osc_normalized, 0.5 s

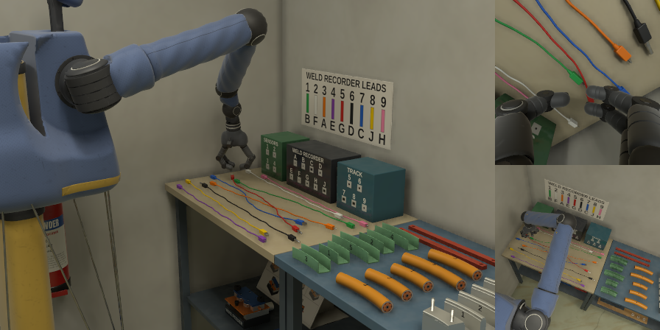R 797 177 59, 14 13 -98, -63 77 1, 24, tips 0 -24 158, 15 22 161, -15 22 160. Base. Camera -502 -1916 739, 52 81 -26, 84 -55 -2

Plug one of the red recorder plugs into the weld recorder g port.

[0.042, 0.116, 0.024, 0.009, -0.024, 0.824, 0.68, 0.000, 0.000, 0.000, 0.000, 0.000, 0.000, 0.000, 0.000, 0.000, 0.000, 0.000, 0.000]
